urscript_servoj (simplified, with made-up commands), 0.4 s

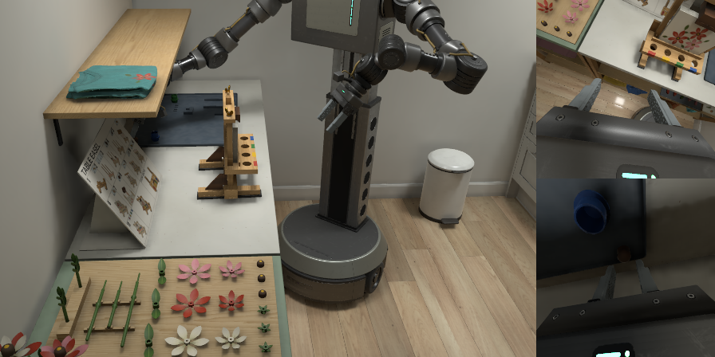R joints 31 34 -5 48 -30 -58 71, 593 -621 831, 26 -33 -91, 78 62 0, 36. L joints 58 51 -55 120 -68 -23 -80, 536 220 1074, 46 -43 -78, -67 -74 1, 82. Torso joints 870. Base. Camera 1839 905 1734, -71 -49 -51, -57 82 1
right: servoj([0.5364, 0.6014, -0.0836, 0.8463, -0.5150, -1.0111, 1.2381])
right: rq_move(171)
left: servoj([1.0059, 0.8937, -0.9543, 2.1003, -1.1939, -0.4084, -1.3951])
left: rq_move(65)
set_torso([0.870])
set_base([0.000, 0.000, 0.0000])

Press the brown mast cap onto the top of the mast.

right: servoj([0.5596, 0.5821, -0.1394, 0.7311, -0.4398, -0.9135, 1.1811])
